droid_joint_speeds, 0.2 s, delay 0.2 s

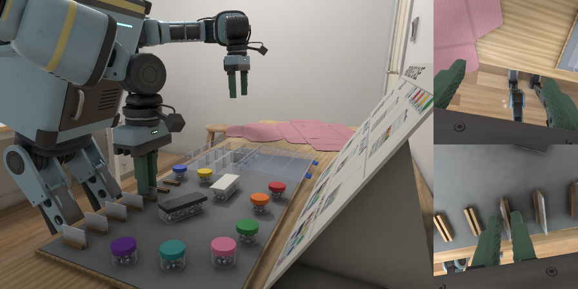R joints 118 62 -120 117 -99 66 -116, 413 -317 40, -1 0 -100, -14 -99 0, 14. L joints 118 46 -96 112 90 -85 56, 472 205 170, 6 -1 -100, -15 -99 0, 90. Torso joints 440. Base. Camera 698 -790 265, -28 92 -26, 96 29 0

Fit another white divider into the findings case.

[0.00, 0.00, 0.00, 0.00, 0.00, 0.00, 0.00, 1.00, 0.00, 0.00, 0.00, 0.00, 0.00, 0.00, 0.00, 0.18, 0.000, 0.000, 0.000, 0.00]
